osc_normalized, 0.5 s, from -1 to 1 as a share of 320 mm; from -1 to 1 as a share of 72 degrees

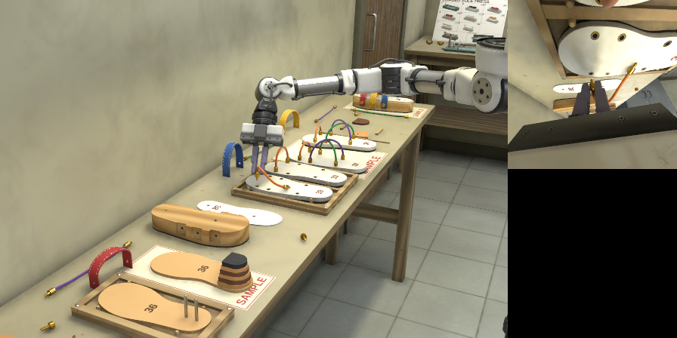R 798 111 72, -14 55 -82, -97 -25 0, 11. Base. Camera 149 1424 659, 42 -83 -37, -89 -45 0

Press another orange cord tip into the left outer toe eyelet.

[-0.001, 0.005, -0.041, -0.003, 0.022, 0.000, 1.00, 0.000, 0.000, 0.000]
